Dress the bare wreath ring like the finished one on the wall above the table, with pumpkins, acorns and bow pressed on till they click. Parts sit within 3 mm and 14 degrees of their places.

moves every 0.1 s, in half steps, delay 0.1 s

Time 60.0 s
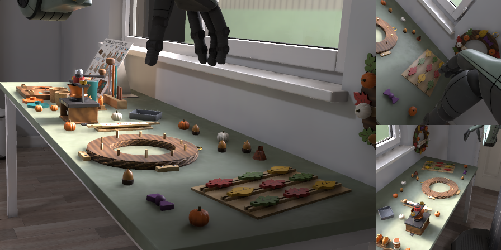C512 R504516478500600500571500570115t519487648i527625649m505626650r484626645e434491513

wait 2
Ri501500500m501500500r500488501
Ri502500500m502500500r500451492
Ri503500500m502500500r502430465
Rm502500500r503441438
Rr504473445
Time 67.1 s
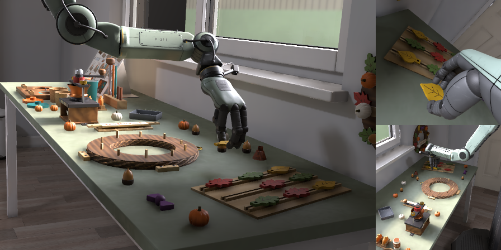C512 R535575576501600499543499410036t520528649i531583650m508583650r486552568e436506579

R451502609502514502500
R445500607502512502500
R441500606502512502500
R435502602502512502500
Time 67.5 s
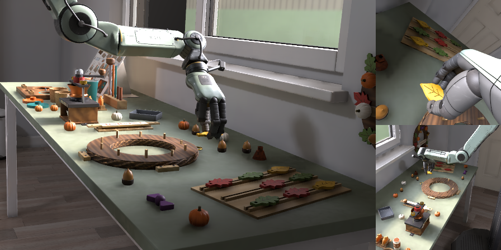C512 R523575600501600500533499406036t520528649i531583650m508583650r486552568e433506588

R430502598500512502500
R424502592500512502500
R424502586502512502500
R438508568502508502500
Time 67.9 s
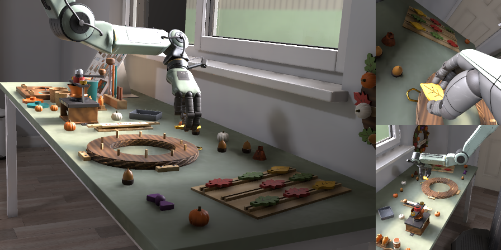C512 R507575621501600499524499403036t520528649i531583650m508583650r486552568e428505597

R457514545502506502500
R477512523
R494504506
hold
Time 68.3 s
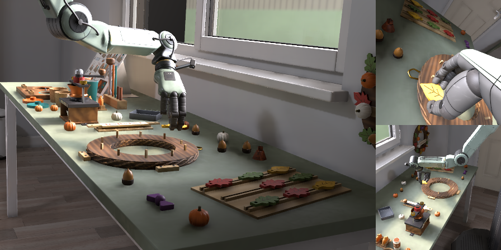C512 R500577627501600500522500402036t520528649i531583650m508583650r486552568e426505599

hold
R502508500500502502500
R502516502
R502518502
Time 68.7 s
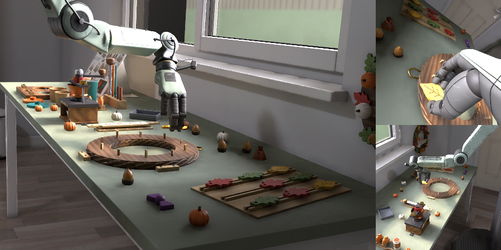C512 R501579627500600500521500402036t520528649i531583650m508583650r486552568e428504600

R500514500
R500510498
R500510500
R500510500
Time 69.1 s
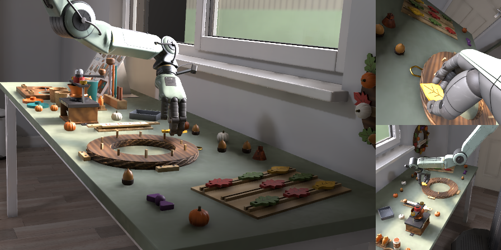C512 R501582627500600500521500402036t520528649i531583650m508583650r486552568e428504601

R500508500
R500504500
hold
hold
R500504500t501508498i500496499m500496498
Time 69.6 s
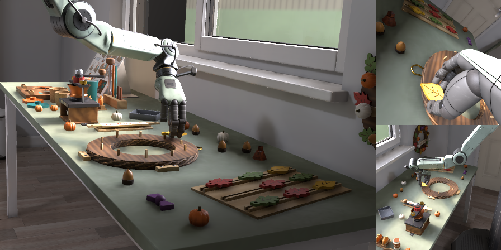C512 R501583627500600500521500402036t520528649i531583650m508583650r486552568e428503601

R500510500t501500500i500499500m500499500
R500510500t500501500
R500508500t500503500r501497512
Rt500509499i499496499m500497499r501497510
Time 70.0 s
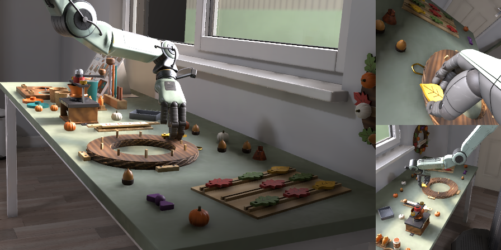C512 R501585627500600500521500402039t520526649i531584650m509583650r486550570e429503601

Rt500514498i499494499m499494498r500499504
Rt500514497r500500497
R500500500500502500500t501511498
Rt501508498i500496499m500496498r500500497
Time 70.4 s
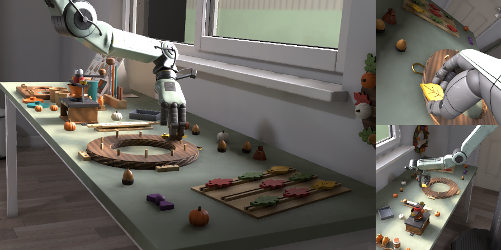C512 R501585627500600500520500402036t519528649i531583650m508583650r487549574e429503601

Rt500506499m500497499r500501497
Rt500504499i500498499m500498499r500500498
Rt500502500i500499500m500499500r500500501
Rt500501500i500501500m500500501r500499502
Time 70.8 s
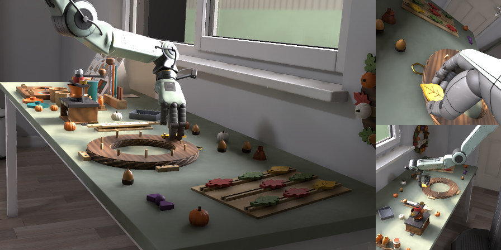C512 R501585627500600500520500402038t519527649i531584650m508583650r487549572e429503601

Rt500501500m500501500
Rt501500500i500501500m500501500
Rt500499500i499501500m500502500
Rt500497500i499503500m500503500
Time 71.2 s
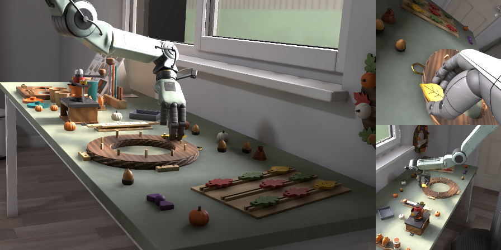C512 R501585627500600500520500402040t520526649i531585650m508584650r487548573e429503601

Ri499504500m500504500
Ri500503500m500503500
Rt500500499m500501500
Rt500501500
hold
Ri500499500
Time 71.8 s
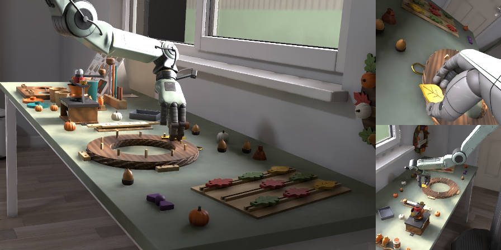C512 R501585627500600500520500402045t519524649i530588650m508588650r487548573e429503601

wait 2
R500474500t500496500i500504500m500504500r500500502
R504452494500498500500t500495500i500505500m500505500r500500504
R521454463500492500500r500500505
R538468429500488500500
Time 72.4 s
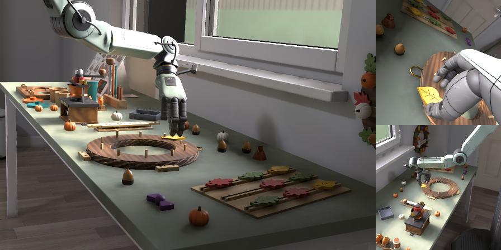C512 R502579626500600500522500402052t519521649i530592650m508592650r487548576e427505598

R550484411500486500500r500500502
R556496403500484500500r500500501
R558500401500482500500r500500501
R556500403498482498500
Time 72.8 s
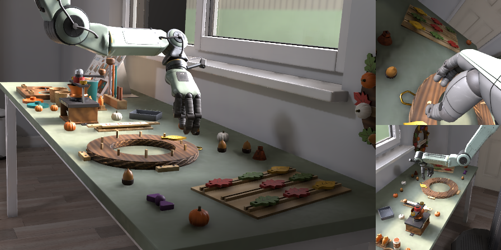C512 R513576605499600501533501406054t519519649i530593650m508593650r487548579e427509587

R554500403498482498500
R554502401500484498500
R556500401500484498500
R558500403498482498500
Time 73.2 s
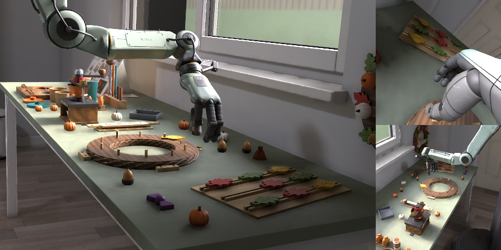C512 R525576583499600501545501411054t519519649i530593650m508593650r487548580e428510578

R558500403498482498500
R556500403500484498500
R554500403500484498500
R552502407500484498500
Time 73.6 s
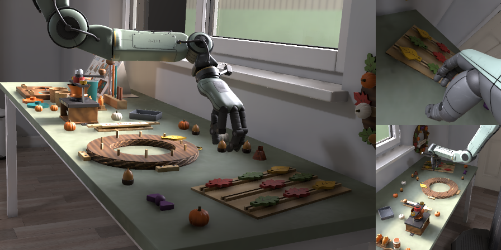C512 R538576562499600501557501418054t519519649i530593650m508593650r487548580e434508571

R542508429500488496500
R527518455498492498500
R513512478498496498500
R504504494
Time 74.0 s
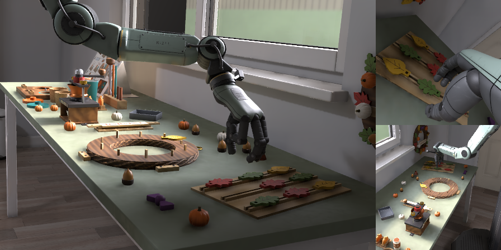C512 R546578548499600500563501423054t519519649i530593650m508593650r487548580e439505566

hold
hold
R516508496t500502500i500498500m500498500
R530516491t500503500i500499500
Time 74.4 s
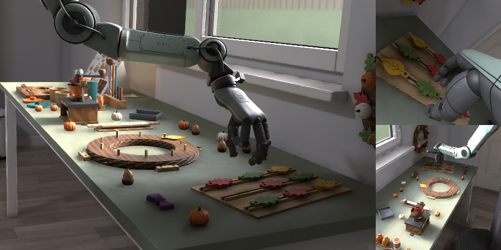C512 R546579547500600500564500423054t519519649i530593650m508593650r487548580e441504566

R528522491t500508499i500496500m500496499r500500498
R518526494t500502500i500498500m500498500r500500501
R508524496t500505499i500497499m500497499r500500499
R500522498t500498500i500499500m501500500r500500501
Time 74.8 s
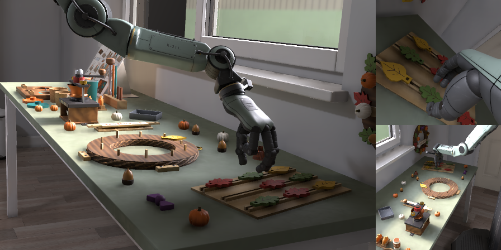C512 R552584546500600500564500423046t519524649i530589650m508589650r487548579e448500566

R500522500
R500520500i500501500m500501500
R500512500
hold
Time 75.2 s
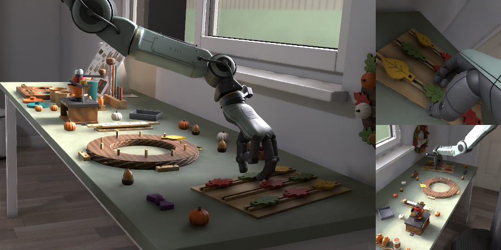C512 R552589546500600500563500423047t519523648i530589650m508589650r487548580e450498566

hold
Rt500501500m500499500
Rt500505500i500496500m500496500
Rt500508500i500492500m500492500
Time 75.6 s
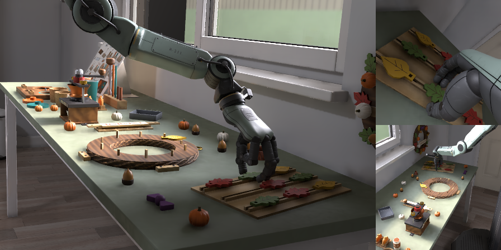C512 R552589546500600500563500423047t519524649i530589650m508589649r487548580e450498566

Rt500510500i500490500m500490500
Rt500507500i500489500
Rt500504499i500501500m500499499r500500499
Rt501511497i499500499m500498498r500500497
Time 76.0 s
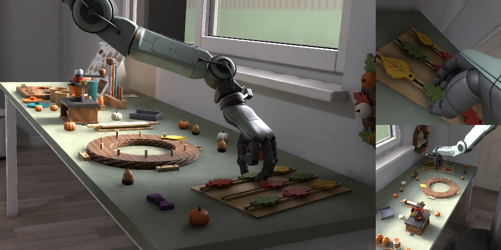C512 R552588546500600500563500423036t519527649i531581651m508582650r487548580e450498566

Rt502517495i499498498m500496497r500500496
Rt501514497i499494499m500494498
Rt501514497i499491498m500491497r500500497
Rt500513497r500500497
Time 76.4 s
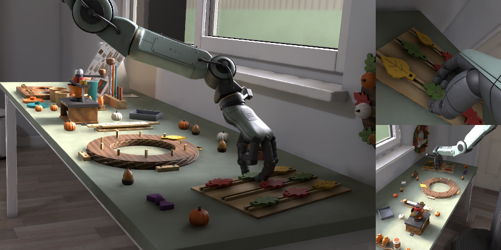C512 R552589546500600500563500423035t520530648i531584650m508585650r487548576e450498566

Rr500500497
Ri499493499r500501497
R500496500t501514497r500501497
R500474502
